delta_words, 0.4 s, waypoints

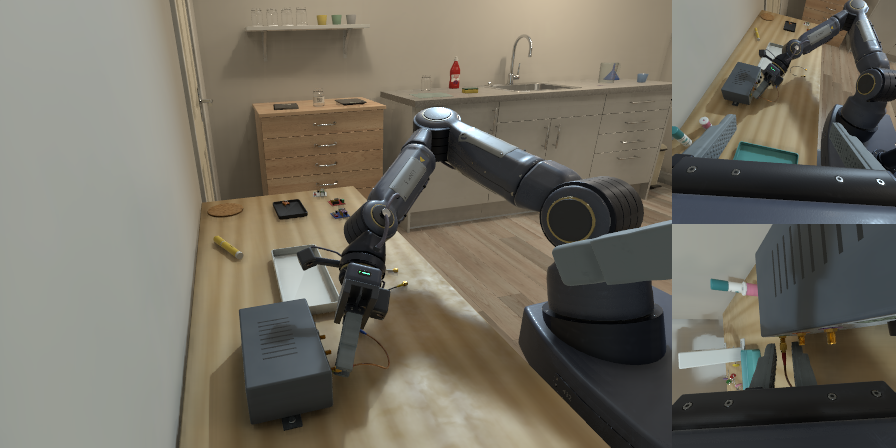R -1 385 438, -21 50 -84, -14 83 54, 17. L 175 99 209, -27 56 78, 92 -8 37, 110. Camera 431, -1 39 92, 100 3 0

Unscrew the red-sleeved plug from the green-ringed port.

R down 1 tipnear 3 tipright 1 close 17 L right 0
